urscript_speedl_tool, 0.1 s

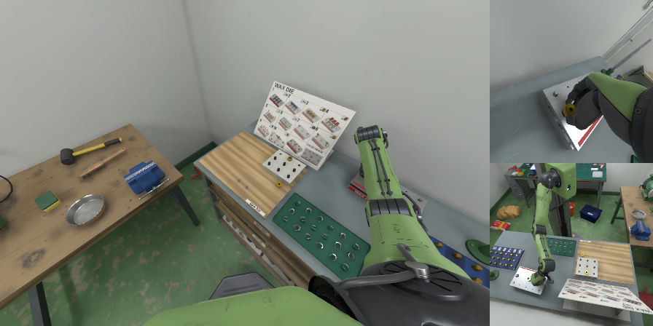R 529 576 421, -2 100 3, 95 3 -32, 18, tips 9 30 123, 24 62 124, 6 64 124, -10 43 56. Base. Camera 648, 0 77 64, 100 0 0

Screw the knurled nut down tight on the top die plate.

speedl(in_tool([0.000, 0.000, 0.000, 0.06, 0.03, 0.38]), a=5)
rq_move(246)
set_thumb([0.019, -0.002, -0.009])
set_index([0.000, 0.000, 0.000])
set_middle([0.000, 0.000, 0.000])
set_ring([0.000, 0.000, 0.000])
set_base([0.000, 0.000, 0.00])
